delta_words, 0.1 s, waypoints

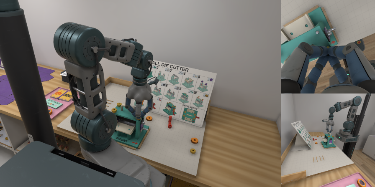R 15 532 692, 1 100 0, -7 0 -100, 6, tips 0 -12 156, 12 0 156, 0 12 156, -13 0 156. Base. Camera 711, 2 52 85, 100 -5 0

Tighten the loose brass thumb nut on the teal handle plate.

R left 1 up 2 near 1 tipaway 0 close 6t500504498i493500497m500492496r508500496 B500500500
